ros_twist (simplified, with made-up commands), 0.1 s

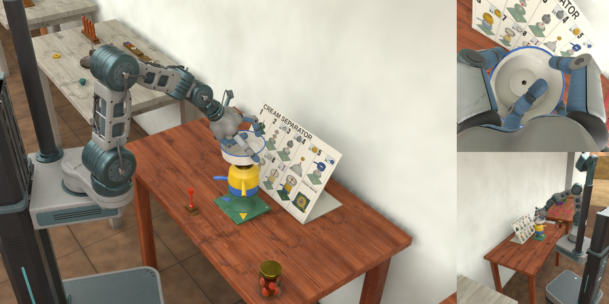R 556 5 255, 57 9 -82, 16 -99 0, 138, tips 0 -73 156, 52 0 158, 0 84 157, 18 0 125. Base. Camera 197 -1358 1216, 18 80 -58, 98 -22 0

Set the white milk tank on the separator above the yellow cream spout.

twist: {linear: {x: 0.000, y: 0.000, z: 0.000}, angular: {x: 0.00, y: 0.00, z: 0.00}}
gripper: {position: 0.123}
thumb: {thumb_x: 0.000, thumb_y: 0.000, thumb_z: 0.000}
index: {index_x: 0.000, index_y: 0.000, index_z: 0.000}
middle: {middle_x: 0.000, middle_y: 0.000, middle_z: 0.000}
ring: {ring_x: 0.000, ring_y: 0.000, ring_z: 0.000}
cmd_vel: {linear: {x: 0.000, y: 0.000}, angular: {z: 0.00}}
